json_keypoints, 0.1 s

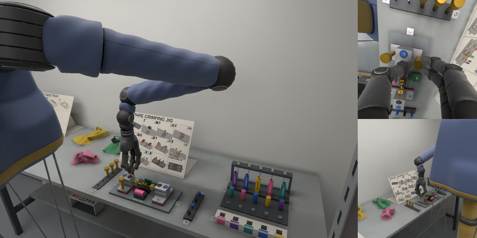R 488 -156 899, 0 -1 -100, 99 12 0, 15, tips 0 -19 176, 15 18 177, -15 17 178. Base. Camera -276 -783 1543, 83 40 -38, 42 -91 -3
{"arm": {"points": [488.5, -155.5, 1019.4, 471.1, -158.3, 899.5, 505.3, -154.2, 899.4], "thumb": [0.0, -19.4, 176.0], "index": [15.2, 17.8, 177.4], "middle": [-15.2, 17.5, 177.7]}, "base": [0.0, 0.0, 0.000]}

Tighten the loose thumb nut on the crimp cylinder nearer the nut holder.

{"arm": {"points": [488.6, -156.3, 1020.2, 470.0, -162.8, 900.3, 506.6, -151.0, 900.1], "thumb": [0.0, -20.7, 175.8], "index": [15.2, 20.8, 177.4], "middle": [-15.2, 20.5, 177.7]}}
